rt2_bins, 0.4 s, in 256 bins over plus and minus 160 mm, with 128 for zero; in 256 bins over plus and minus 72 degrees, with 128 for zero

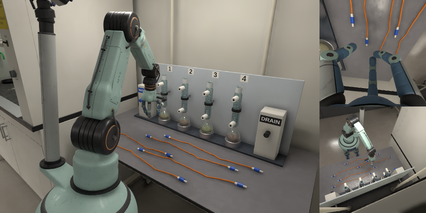R 428 184 179, 4 10 -99, -92 38 0, 31, tips 0 -51 147, 9 5 147, -9 5 147. Base. Camera -368 -545 629, 72 59 -35, 63 -77 -1

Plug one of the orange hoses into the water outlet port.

0 142 152 67 131 127 153 199 128 128 128 128 128 128 128 128 128 128 128 128
